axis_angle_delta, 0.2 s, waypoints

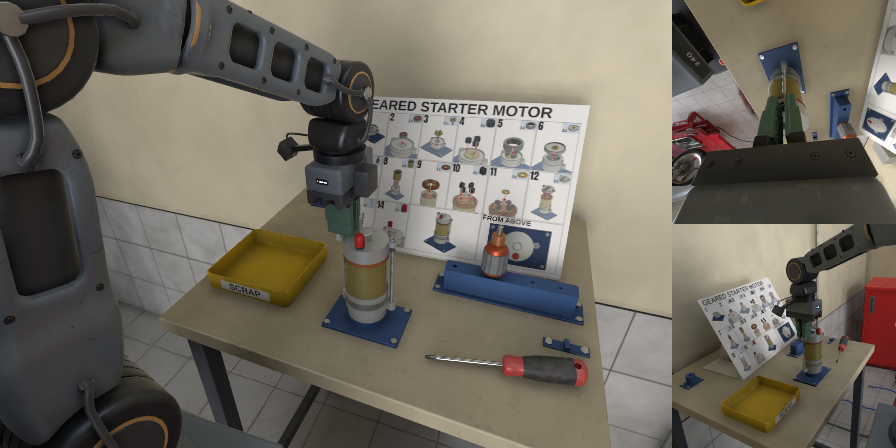R 412 -112 169, 0 0 -100, 99 -16 0, 7. Base. Camera -63 -289 471, 80 32 -51, 34 -94 -6

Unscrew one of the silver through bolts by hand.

position: 0.0 0.0 0.0; rotation: 0.00 0.00 1.00 30.2; gripper: 0.0
base: 0.0 0.0 0.0
